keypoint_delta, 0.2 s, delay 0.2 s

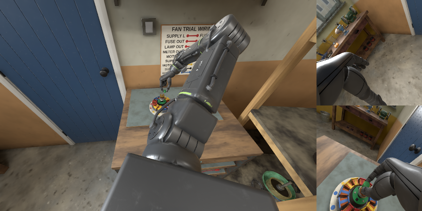R 41 388 550, 1 96 -26, -100 1 0, 3, tips 13 28 104, 13 51 105, 6 38 52, -8 35 47, -18 35 43. L -505 339 -220, 0 100 0, 97 0 -26, 81, tips 13 10 103, 18 -89 104, 3 -90 105, -11 -90 102, -24 -88 86. Base. Head -75 43. Camera 1405, 0 68 73, 100 0 0

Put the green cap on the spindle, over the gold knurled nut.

R485517511492501501501501502t501508498i501492498m500500500r500499501l500500500 L500500500500500500500500500 B500500500 E500500
